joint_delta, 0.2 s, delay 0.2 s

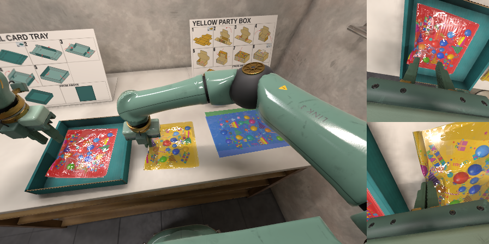R joints 92 -5 -106 76 111 -88 109, 454 84 800, 0 0 -100, -2 -100 0, 2. L joints 85 70 -76 113 120 -110 76, 449 355 907, 0 0 -100, -2 -100 0, 36. Torso joints 266. Base. Head -8 53. Camera 170 -10 1293, 60 -8 -80, -14 -99 0

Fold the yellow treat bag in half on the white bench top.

R499499500497500500498515 B500500500 E500500
